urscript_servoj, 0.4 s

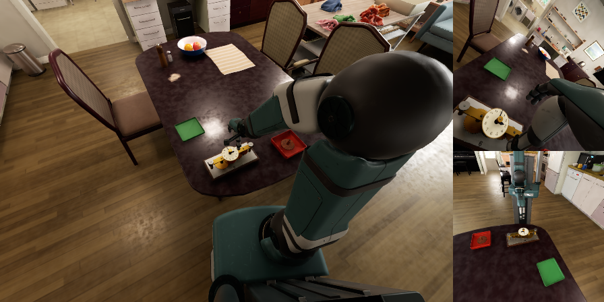R joints -11 5 142 -5 0, 458 96 261, 2 1 -100, 98 20 2, 81, tips 15 -1 124, 24 95 125, 6 95 125. Torso joints 675. Base. Camera 9 168 863, 54 -4 -84, -8 -100 0
servoj([-0.1992, 0.0853, 2.4805, -0.0927, 0.0017])
rq_move(40)
set_thumb([0.015, -0.001, 0.124])
set_index([0.024, 0.095, 0.125])
set_middle([0.006, 0.095, 0.125])
set_torso([0.675])
set_base([0.000, 0.000, 0.0000])

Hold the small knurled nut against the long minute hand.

halt
